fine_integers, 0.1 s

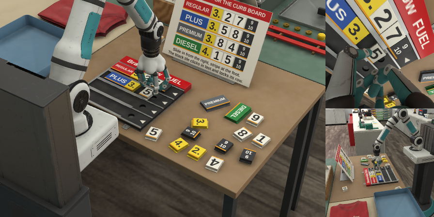R 524 11 63, 0 0 -100, -8 -100 0, 53, tips 0 -43 147, -20 7 93, 18 25 146, -18 25 147, 13 4 121. Base. Camera -823 -895 1280, 65 42 -63, 54 -84 0
52410,1083,6264,31351,-1203,-47,5337,0,-4298,14704,-2010,656,9279,1794,2488,14630,-1786,2460,14670,1272,438,12091,0,0,0

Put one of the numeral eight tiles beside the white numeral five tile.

52438,-4123,7185,31317,-1749,-61,5330,0,-4282,14744,-2012,627,9331,1809,2495,14626,-1803,2467,14679,1448,483,11898,-1,1,0
